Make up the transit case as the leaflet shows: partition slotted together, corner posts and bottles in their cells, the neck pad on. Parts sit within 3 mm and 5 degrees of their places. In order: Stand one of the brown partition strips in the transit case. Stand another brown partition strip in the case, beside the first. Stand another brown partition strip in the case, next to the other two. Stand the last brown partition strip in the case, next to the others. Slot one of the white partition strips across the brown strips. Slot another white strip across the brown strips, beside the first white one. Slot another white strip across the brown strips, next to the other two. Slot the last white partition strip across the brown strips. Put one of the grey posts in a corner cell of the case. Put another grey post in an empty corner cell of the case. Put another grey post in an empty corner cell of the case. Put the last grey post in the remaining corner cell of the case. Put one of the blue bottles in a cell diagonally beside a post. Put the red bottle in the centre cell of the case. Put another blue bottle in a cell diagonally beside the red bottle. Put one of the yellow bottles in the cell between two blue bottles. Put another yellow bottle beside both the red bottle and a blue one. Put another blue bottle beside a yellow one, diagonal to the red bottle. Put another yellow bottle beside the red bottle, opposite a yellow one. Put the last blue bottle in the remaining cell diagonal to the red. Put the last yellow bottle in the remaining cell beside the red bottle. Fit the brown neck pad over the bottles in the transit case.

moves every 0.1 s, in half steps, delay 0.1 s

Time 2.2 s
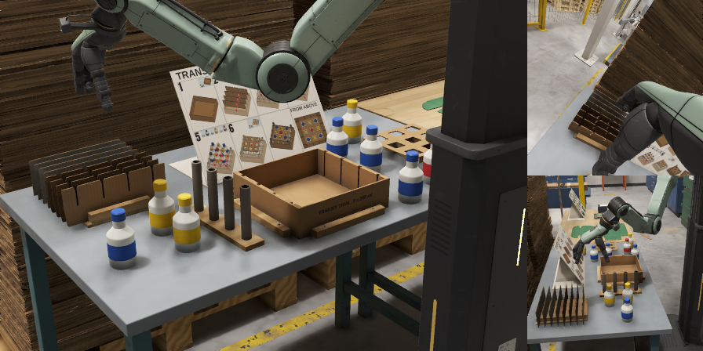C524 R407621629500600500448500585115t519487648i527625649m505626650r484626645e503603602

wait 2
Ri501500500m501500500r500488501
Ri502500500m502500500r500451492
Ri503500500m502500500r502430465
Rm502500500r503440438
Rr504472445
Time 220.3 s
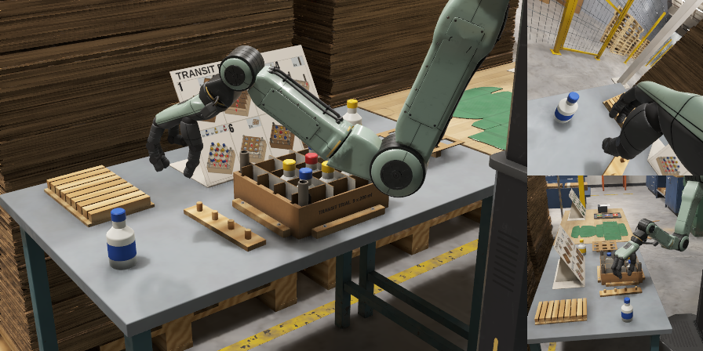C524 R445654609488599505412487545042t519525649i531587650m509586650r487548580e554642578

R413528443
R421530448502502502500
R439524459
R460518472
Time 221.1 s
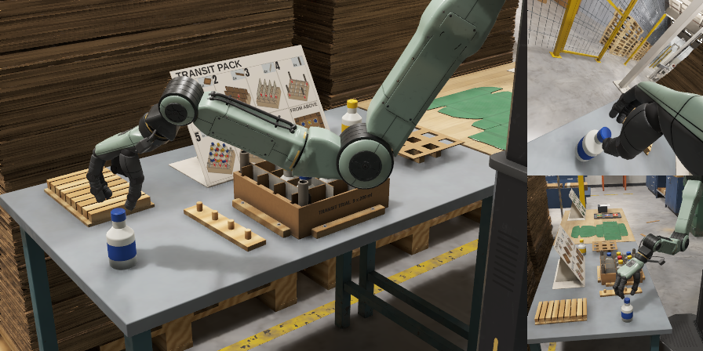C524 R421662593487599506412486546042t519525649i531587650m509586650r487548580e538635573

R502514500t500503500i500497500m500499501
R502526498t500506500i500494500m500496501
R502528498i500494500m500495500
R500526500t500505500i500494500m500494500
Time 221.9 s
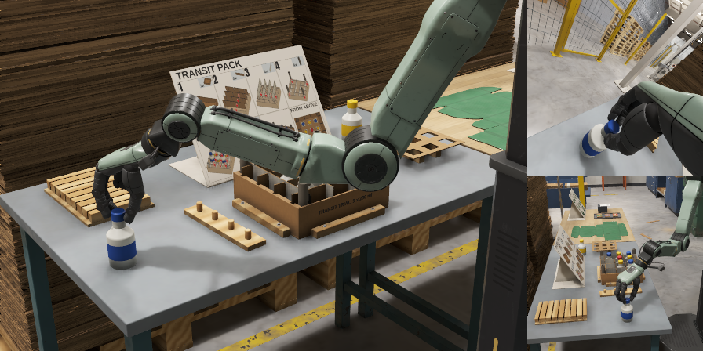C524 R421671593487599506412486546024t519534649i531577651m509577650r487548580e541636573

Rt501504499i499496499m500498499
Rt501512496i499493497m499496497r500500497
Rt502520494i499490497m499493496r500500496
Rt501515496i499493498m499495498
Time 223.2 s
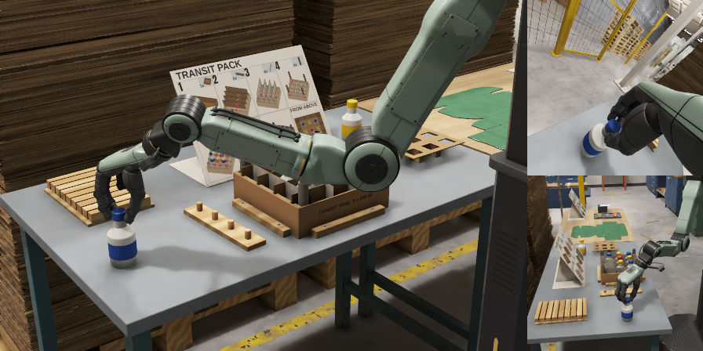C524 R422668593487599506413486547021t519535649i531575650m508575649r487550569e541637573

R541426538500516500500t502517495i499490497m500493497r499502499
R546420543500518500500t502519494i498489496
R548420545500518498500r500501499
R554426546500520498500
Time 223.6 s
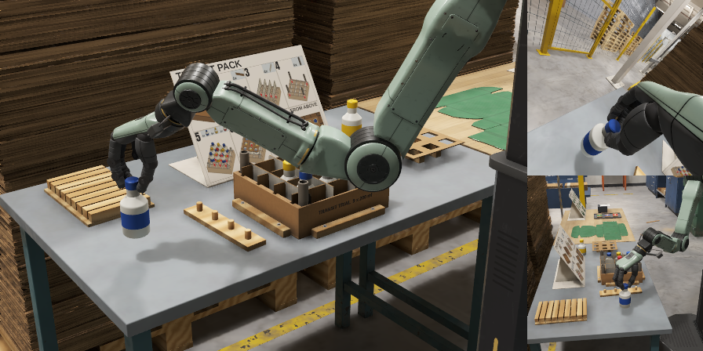C524 R429655600487599507418485555020t519535648i531575650m508574649r486551568e542637574

R562432547500520498500
R572446547500520498500
R582458546500520498500
R588476545500520498500
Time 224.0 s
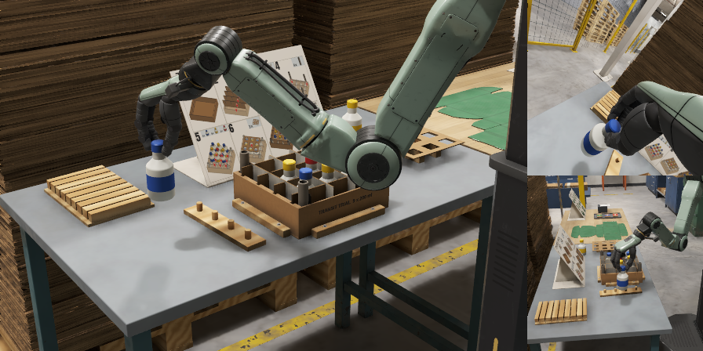C524 R443640610488599509427485567020t519535648i531575650m508574649r487552567e544638577

R590488546500520498500
R590496548500520498500
R587498555500520498500
R579498566500520498500
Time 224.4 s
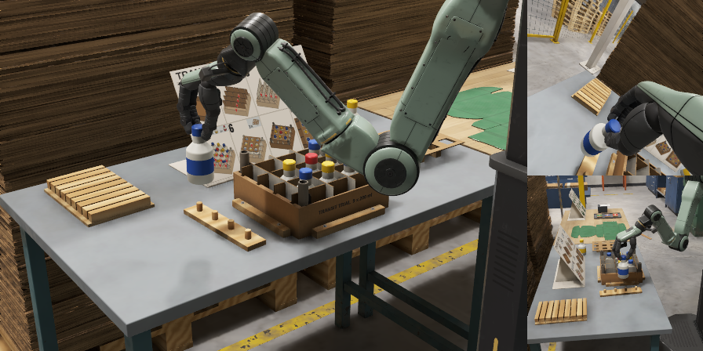C524 R465637622490599511439485578020t519535648i531575650m508574649r487552567e556642578

R572498575500520498500
R563500582500520498500
R554500587502520498500
R549504590502520498500
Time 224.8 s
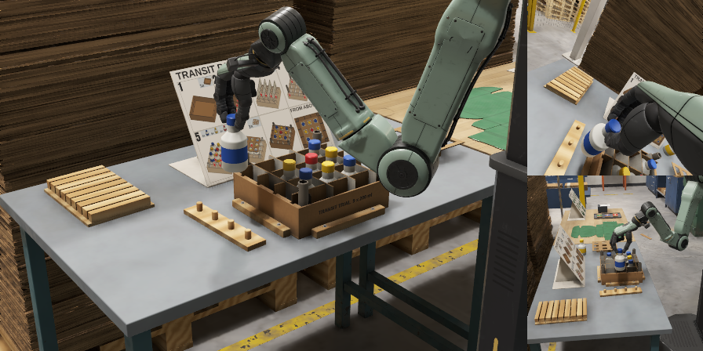C524 R479637636492599511450486585020t519535648i531575650m508574649r487552567e560643581

R550508588500520498500
R551518580502518498500
R551528568502518498500
R541528549502514500500
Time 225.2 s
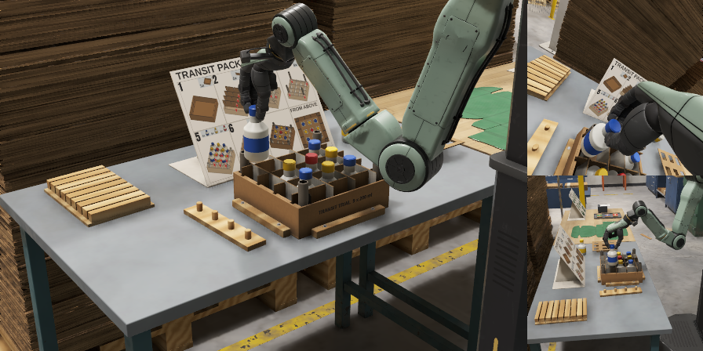C524 R492640657495599512464487592020t519535648i531575650m508574649r487552567e564644586

R528522530502510500500
R514512514
hold
hold
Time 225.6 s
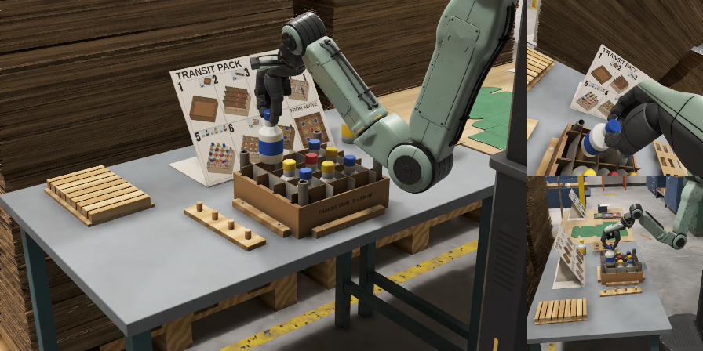C524 R497645663495599513470486594020t519535648i531575650m508574649r487552567e567644585

R502508500500500500500
R506516501498500500500
R504520501
R502524500
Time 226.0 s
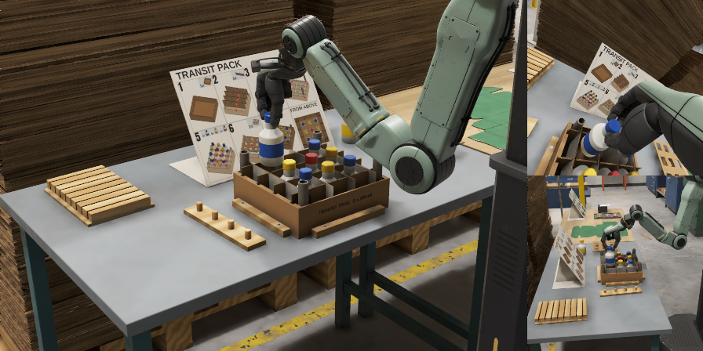C524 R498647663495599512470487594020t519535648i531575650m508574649r487552567e568645585

R500532500
R500540500
R500548498
R500556498
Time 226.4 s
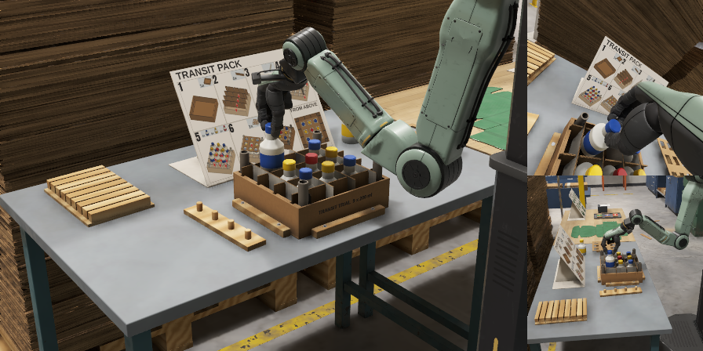C524 R498654663496599512470487594020t519535648i531575650m508574649r487552567e571645582

R502558500
R502552500
R500538500
R500524498
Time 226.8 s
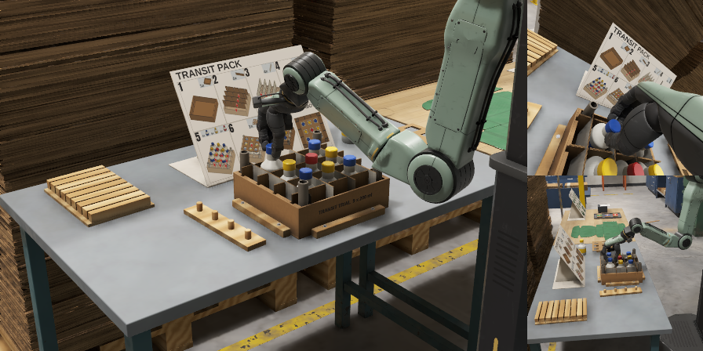C524 R498666663496599512470487594020t519535648i531575650m508574649r487552567e575646579

hold
hold
R500498500
hold
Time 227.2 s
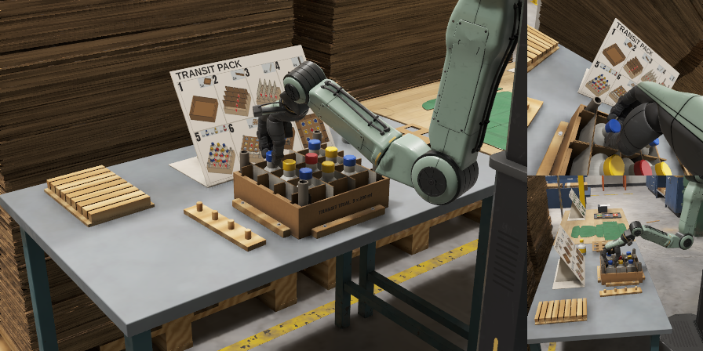C524 R498670663495599512470487594020t519535648i531575650m508574649r487552567e577647578

R500500500t501514496i499492498m500495498
Rt500505499i500497499m500498499
R500498500t500499500i500501500m500501500
hold
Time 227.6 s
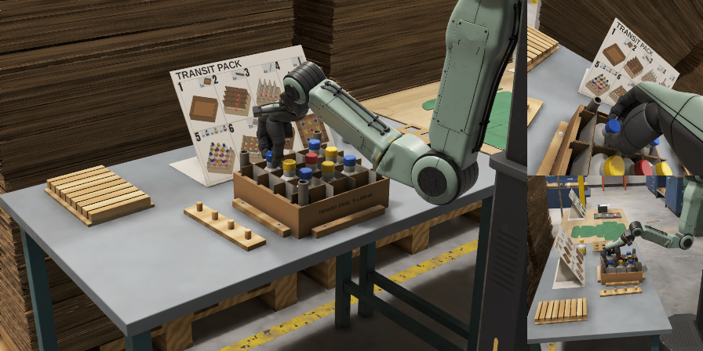C524 R498670663495599512470487594022t519534648i531575650m508575649r487552567e577647578

Ri499501500m500501500
Rt500499500i500501500m500501500
Rt500497500i500503500m500503500
Rt501493500i500508500m500508500r500499504
R500496500t501492500i500509500m500512500r500499506
R500476500t501495500m500508500r500499506
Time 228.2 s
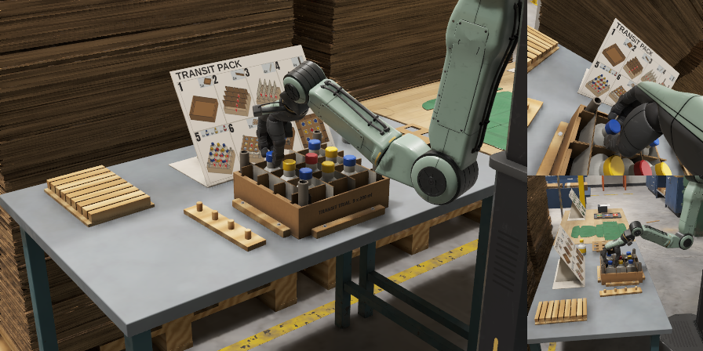C524 R498669663495599512470487594034t519529649i531582650m508582650r487551569e576647578

R502454500m500503500r500499506
R505430509498502500500r500499506
R511420522498506500500r500498505
R529444551500506500500r500499503
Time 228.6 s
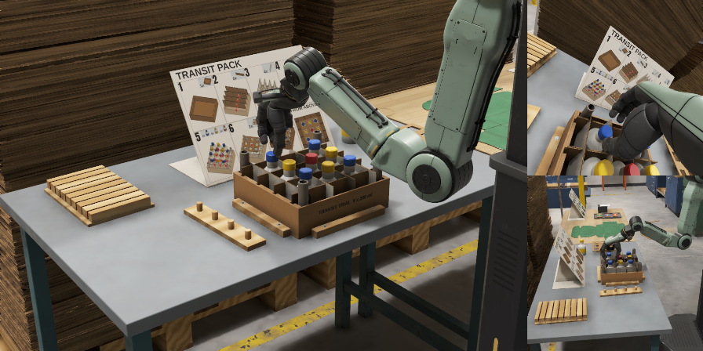C524 R499657665495599512471487595043t520525649i531587650m508587650r487549577e571645583

R545478579500506498500
R555496591500506498500r500500501
R555500593500506500500
R555500593500506500500
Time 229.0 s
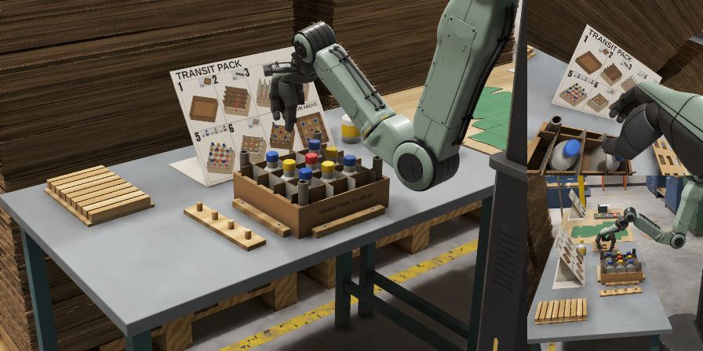C524 R509653682496599512475488596043t520525649i531587650m508587650r487549580e570644591

R553498593502506500500
R553500593502506500500
R555500593502506498500
R555500593502506498500
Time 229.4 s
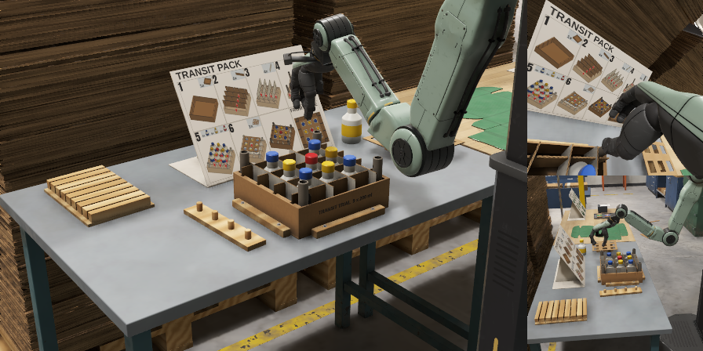C524 R520652700496599512479488597043t520525649i531587650m508587650r487549580e570641600

R553502593502506500500
R553504591502506500500
R553506593504506501500
R553510593504506501500
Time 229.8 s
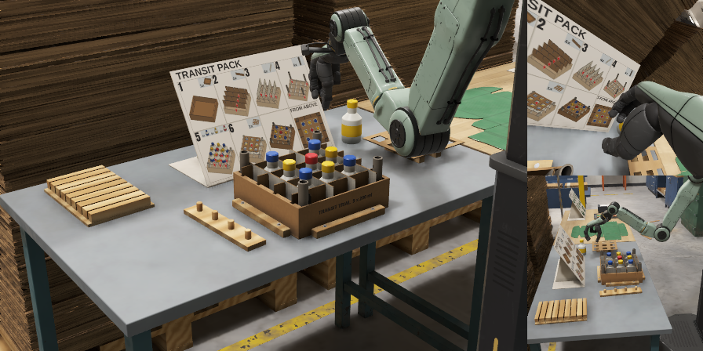C524 R534653723498599512484488598043t520525649i531587650m508587650r487549580e571635615

R553516591502506500500
R551520590502506498500
R551522590502506498500
R550524588504506501500
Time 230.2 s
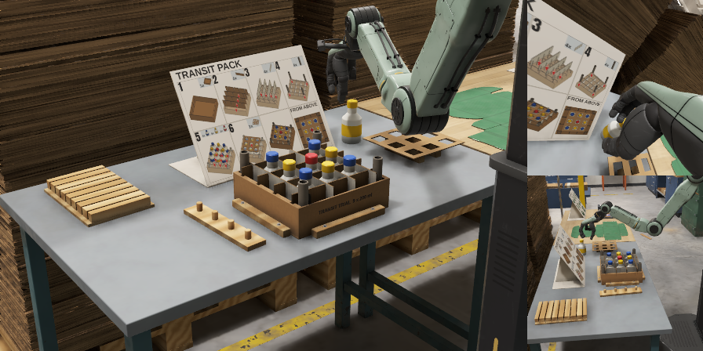C524 R546657743498599512488488599043t520525649i531587650m508587650r487549580e574627629

R547524580504506501500
R537522562
R522516542502504500500
R511508520
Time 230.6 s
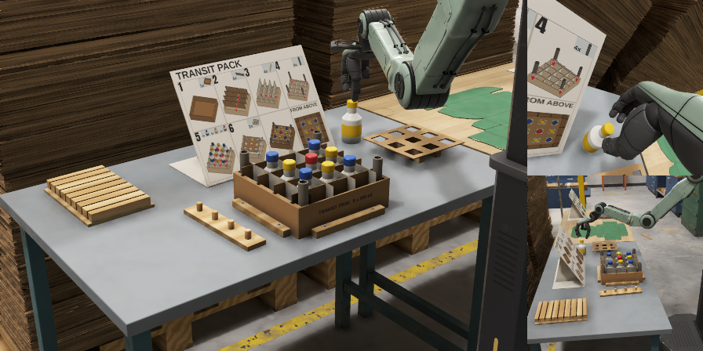C524 R555662759498599512491488599043t520525649i531587650m508587650r487549580e576619639

R501502504
hold
hold
hold
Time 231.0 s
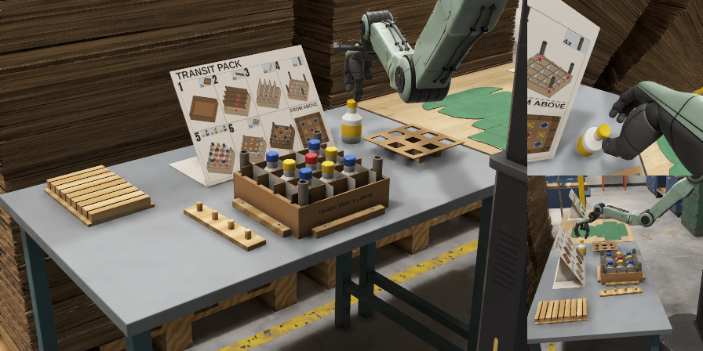C524 R556662761499599513492487599043t520525649i531587650m508587650r487549580e577619639

hold
R496512501502498498500t500503500i500496500m500497500
R492522503t500505500i500494500m500495500
R493528503i500494500
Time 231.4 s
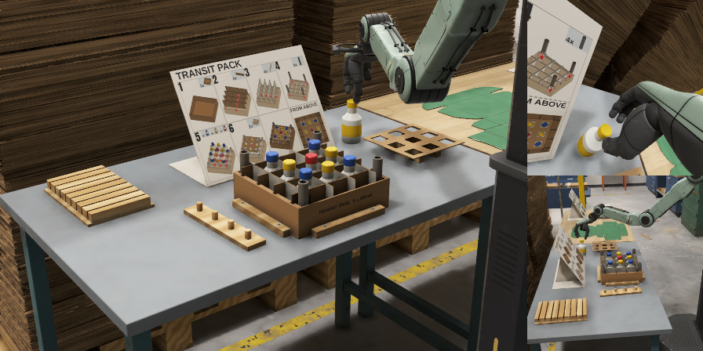C524 R555665761499599514491486599037t520528649i531584650m508584650r487549580e576619639

R497526504t500504500i500494500m500495500
R500524500t500504500i500494500m500495500
R500520500i500494500m500495500
Rt499504500i500494500m500495500
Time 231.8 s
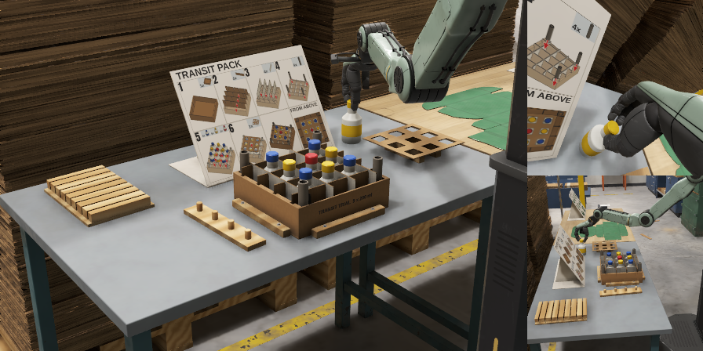C524 R555670762499599514491486599026t520532649i531577650m508578650r487549580e576619639

Rt499504500i500499499m500495500
R500500498t500499500m500495500
Rt500503499i499496499m500499499
R500502500t501510498i499492499m500496498r500500497
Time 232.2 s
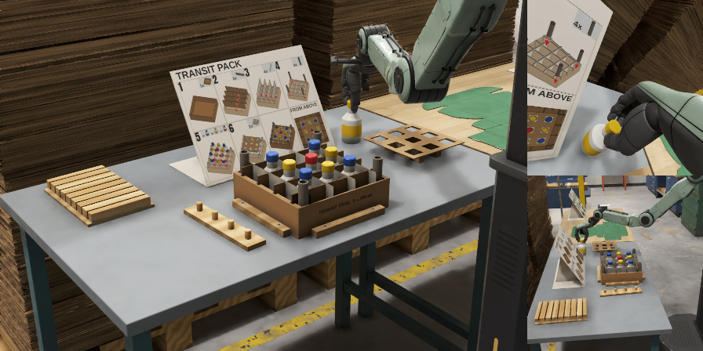C524 R555671762499599514491486599024t519532649i531575650m508575650r487549580e576619639

Rt501516496i499491498m499495497r500500496
hold
Ri498491498m499494498r500500497
Rm500494498r500500497
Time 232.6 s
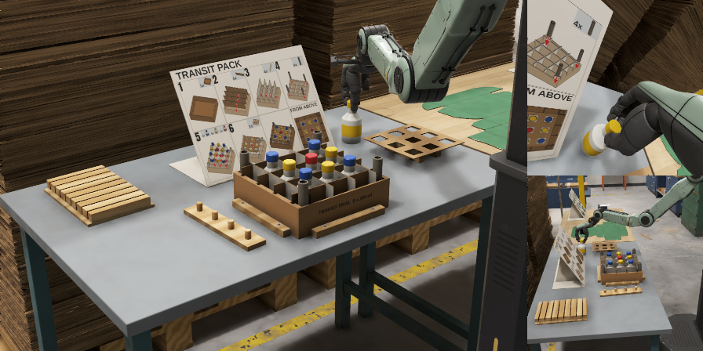C524 R555671762499599514491486599021t519534648i531574650m508575649r487549576e576619639

Rt502514496r500500497
Rt502515496i499490497r500500497
R500498498r500501497
R497480493r500501497
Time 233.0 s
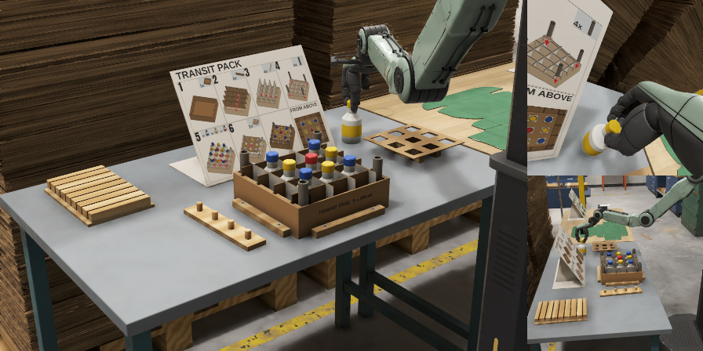C524 R555671761499599514491486599021t519534648i531574651m508575649r487549572e576619639

R492456485t502516496m500493498r500501497
R484432469t502518495i498489496m500493497r500501497
R478418454t502520495m499492497
R473410450500498500500r500502499
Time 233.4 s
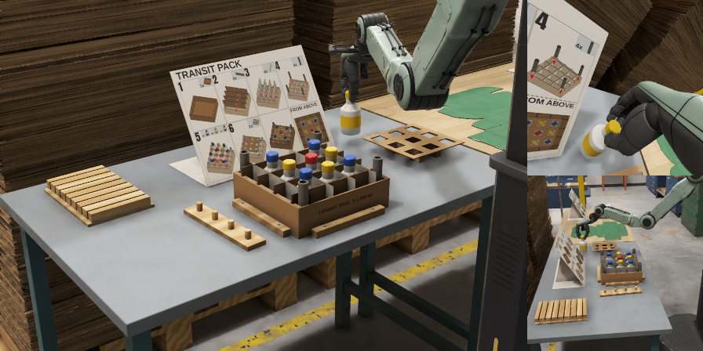C524 R552658755499599515491485599020t519534649i532573650m508574650r487550568e575623634

R471410447
R470416441498498500500
R467424435498498500500
R462436426498498500500
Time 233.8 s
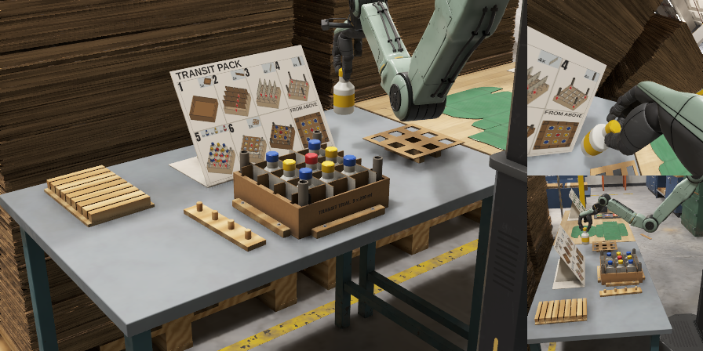C524 R545640742499599515490485598020t518535649i532573650m507574649r487552568e572626629

R458448417498498500500
R454462412498498500500
R453476408
R453488406498498500500
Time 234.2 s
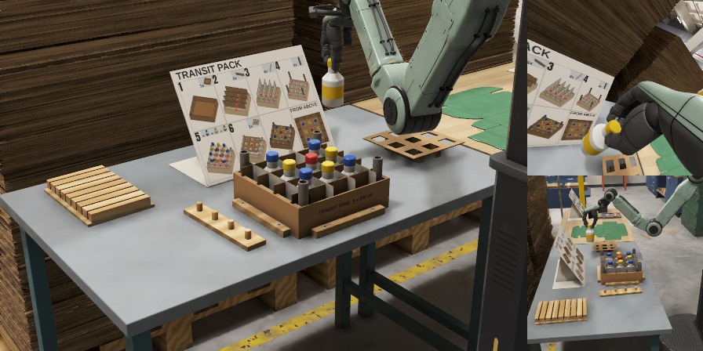C524 R537631725498599515489485598020t518535649i532573650m507574650r487552568e569630623

R453494406t504519494i497489496
R451498404498498500500
R451498404
R451498406498498500500
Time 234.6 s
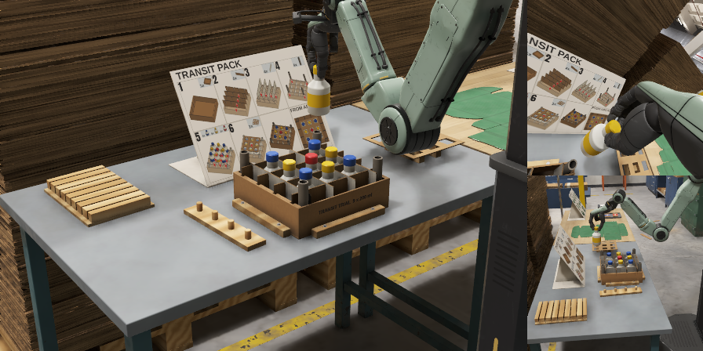C524 R525630702498599516488484598020t519534649i531573650m507574649r487552568e565637609

R451500404
R453504404496498499500
R455510408
R461534423498498500500
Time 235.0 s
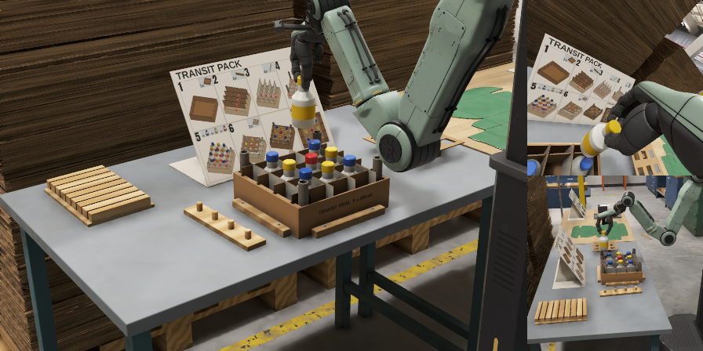C524 R514632681498599515487485598020t519534649i531573650m507574649r487552568e563641597

R470558441
R483558465498498500500
R494544487
R500524498
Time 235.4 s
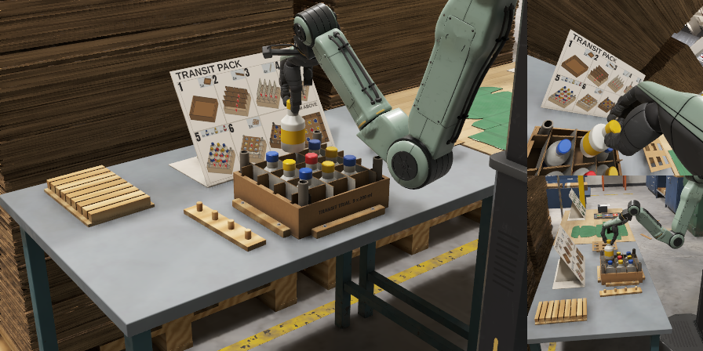C524 R510642672498599514486486598020t519534649i531573650m507574649r487552568e567644589

hold
hold
hold
hold
R502508500
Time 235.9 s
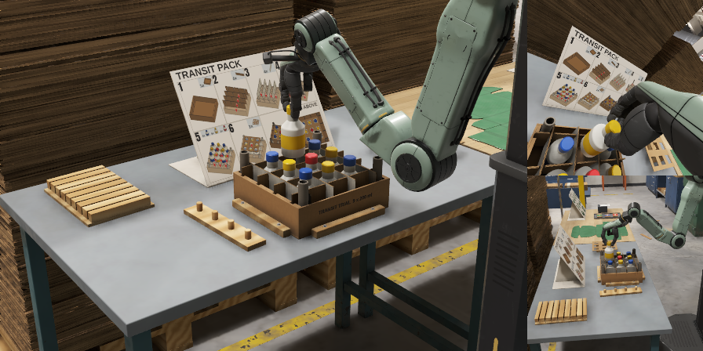C524 R510644672498599514486486598020t519534649i531573650m507574649r487552568e568644587

R502518500498500500500
R502522500
R502522500i498487496m501494498
R500530500
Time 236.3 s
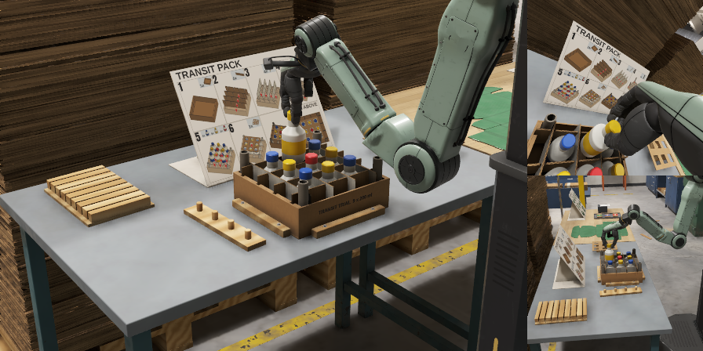C524 R510649673498599513486487598020t519534649i531573650m508574649r487552568e570645586

R500540498
R500550498
R500556500
R500556500
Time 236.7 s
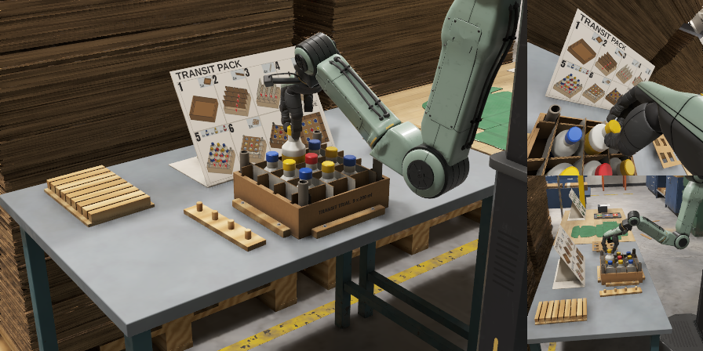C524 R510660672499599513486487598020t519534649i531573650m508574650r487552568e574646582

R502552498500500502500
R502538498
R500524500
R500510500
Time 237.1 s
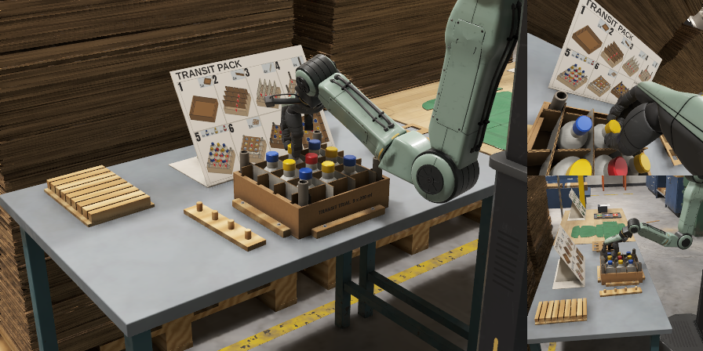C524 R510669672498599512486487598020t519534649i531573650m508574650r487552568e577647579

hold
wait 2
Rt502510498i498494498m500497499
R500498500t500499500i500499500m500499500
Ri500501500m500501500
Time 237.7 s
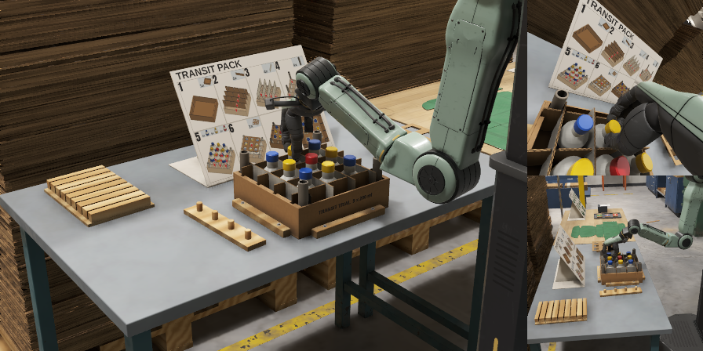C524 R510670672498599513486487598020t519534649i531573650m508574650r487552568e577647579

hold
Rt500500499i500501500m500502500
Rt500499500i500501500
Rt500496500i500505500m500505500r500500501
R500496500t500494500i500510499m500507499r500498505
R500478500t501496500i499508499m500506500r500497508
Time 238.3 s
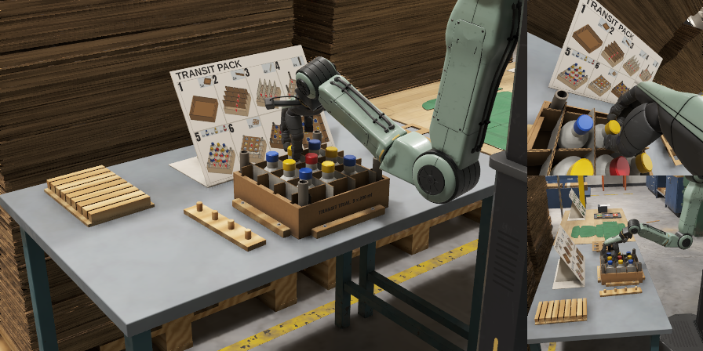C524 R510669672498599513486487598029t519530649i532578650m508579650r487552568e577647579

R502456502500498500500t501500500i499504500r500497508
R510436512498494500500i499500500r500499506
R522430528498490498500t500502500r500500504
R543456551498490500500
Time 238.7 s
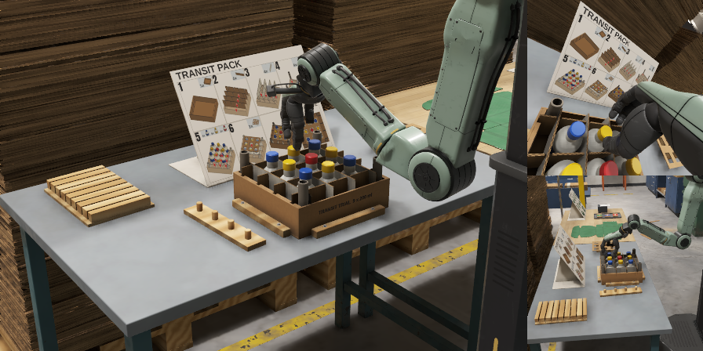C524 R511660673497599512484487598036t520528649i531584650m509583650r487548577e575646582

R562486572498490500500
R571498581498490500500
R571500583498490500500
R571500583498488498500
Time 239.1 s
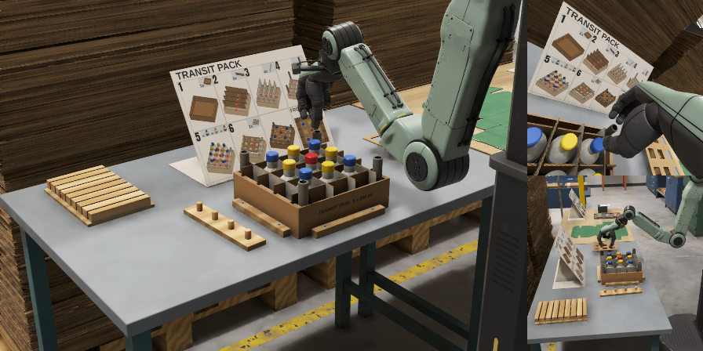C524 R526655690497599510474490596035t520529649i531583650m508583650r487549579e575644592

R569500581500488498500
R569500581500490500500
R569502579500490500500
R571504581500490500500
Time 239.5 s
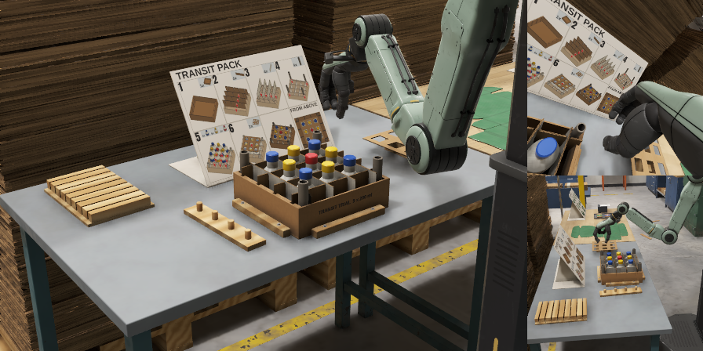C524 R541655708497600508465491593035t520529649i531583650m508583650r487549579e578641605

R569510581500490498500
R567518579500490498500
R568526577500490500500
R566534576500488500500
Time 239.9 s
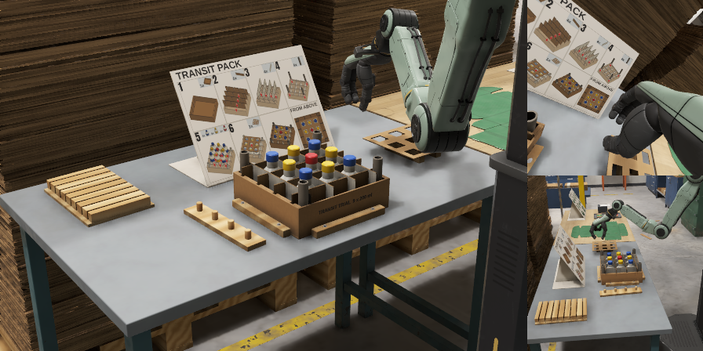C524 R557658726497600507457493590035t520529649i531583650m508583650r487549579e584634619

R562540574500488498500
R557546565500490498500
R550548558500492498500
R543546551500492498500
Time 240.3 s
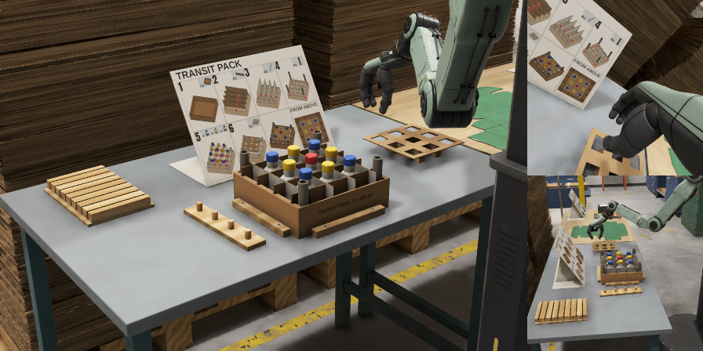C524 R571668741497600505449494586035t520529649i531583650m508583650r487549579e590626632

R536542544500492498500
R531540537502494500500
R526538532502494500500
R522536528500494498500
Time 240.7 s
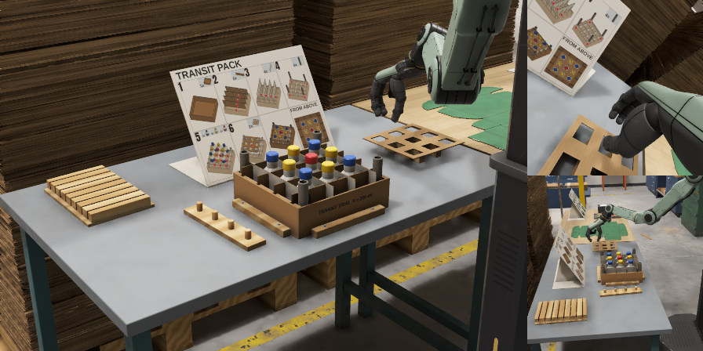C524 R579677751496600504445495583035t520529649i531583650m508583650r487549579e594617642

R513526520
R503512508
hold
hold
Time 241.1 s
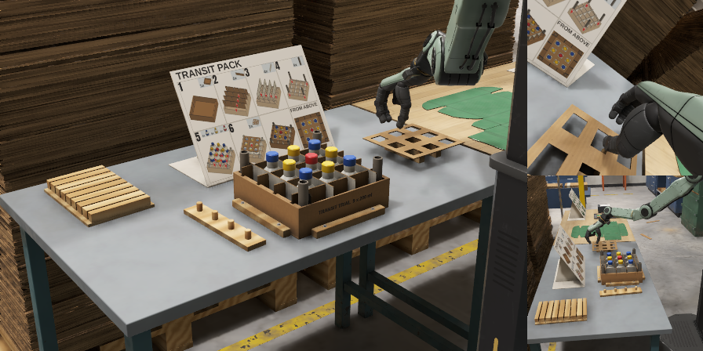C524 R582681755497600504443495582035t520529649i531583650m508583650r487549579e596612646

hold
hold
hold
hold
